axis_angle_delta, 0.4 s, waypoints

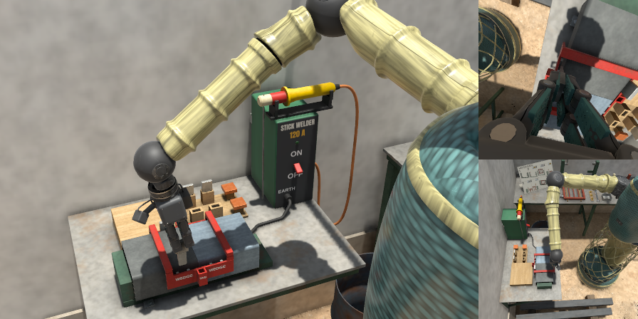R 716 -35 185, -8 -16 -98, 90 -43 0, 9. Base. Camera -63 582 1049, 58 -61 -55, -73 -69 -1

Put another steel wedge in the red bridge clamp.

position: 0.1 -0.1 -0.7; gripper: 0.0
base: 0.0 0.0 0.0
